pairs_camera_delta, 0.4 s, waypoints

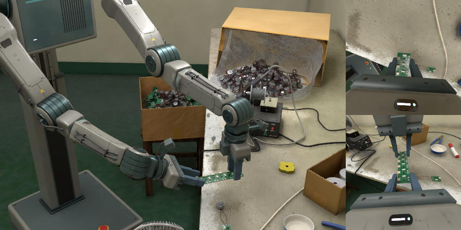R 74 188 1311, 86 27 44, 28 47 -84, 34. L 186 173 1340, 2 87 50, 28 47 -83, 34. Camera 1654, -2 -87 -49

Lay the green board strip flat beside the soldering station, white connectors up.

R: position x=+0 y=+0 z=+0 rotation rx=+0.0 ry=+0.0 rz=-0.1 grip=+26 | L: position x=+0 y=+0 z=+1 grip=-34
